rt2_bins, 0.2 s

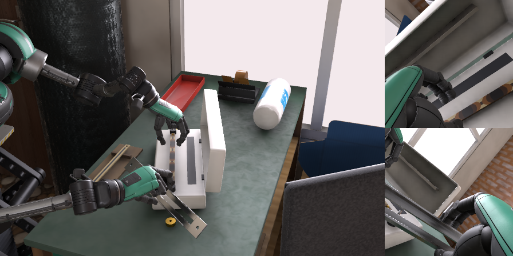R 645 -205 131, 45 42 -79, 57 54 62, 34, tips 15 21 124, 24 70 126, 6 70 125, -10 43 56, -22 42 51. L 622 61 116, 0 -1 -100, -99 -16 0, 32, tips 15 -24 124, 23 -71 125, 6 -70 125, -10 -40 66, -21 -39 59. Base. Camera 854 -1092 847, -12 85 -50, 99 14 -1

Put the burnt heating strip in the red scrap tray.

0 128 128 128 128 128 128 204 128 128 128 128 128 128 128 128 128 128 128 128 128 128 128 129 129 121 128 128 130 171 128 128 128 128 128 128 128 128 128 128 128 128 128 128 128 128 128 128
